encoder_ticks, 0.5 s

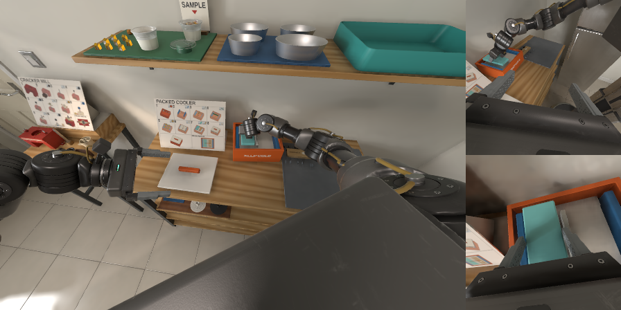R joints 45 36 -52 77 -36 -60 -78, 689 -380 140, 59 -28 -75, -42 -91 0, 74. L joints 51 37 -39 126 -67 13 -117, 401 50 403, -14 -89 -43, -97 21 -13, 110. Torso joints 930. Base. Camera 119 -31 778, 56 -25 -79, -41 -91 0
2560,2461,1453,2921,1638,1369,1165,74,2630,2469,1609,3478,1287,2200,713,110,930,0,0,2048

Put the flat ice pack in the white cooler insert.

2556,2453,1408,2881,1705,1402,1141,65,2630,2469,1610,3479,1287,2200,713,110,930,0,0,2048
